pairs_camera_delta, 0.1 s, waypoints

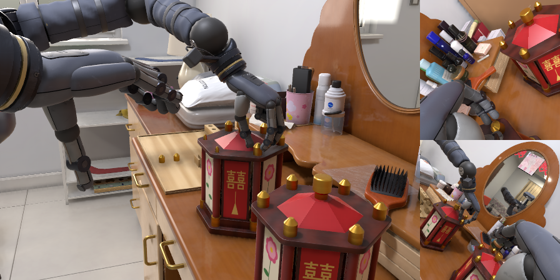R -95 -2 436, 30 69 66, 53 -69 49, 96, tips 15 -12 123, 21 106 124, 4 106 125, -13 107 122, -28 104 102. L 92 4 783, 4 95 32, -89 -11 44, 16, tips 15 -31 124, 23 -62 125, 7 -62 125, -10 -42 56, -22 -42 51. Base. Camera 462, 1 -95 -32

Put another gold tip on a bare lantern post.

R: position x=+0 y=-1 z=+1 thumb thumb_x=+0 thumb_y=+0 thumb_z=+0 | L: position x=+0 y=-16 z=-4 rotation rx=-0.1 ry=-0.1 rz=+0.3 grip=+12 thumb thumb_x=+0 thumb_y=+8 thumb_z=+0 index index_x=+0 index_y=-7 index_z=+0 middle middle_x=+0 middle_y=-9 middle_z=+0 ring ring_x=+0 ring_y=+1 ring_z=+2 little little_x=+0 little_y=+1 little_z=+2 | base forward=+0 left=+0 turn_left=+0.0
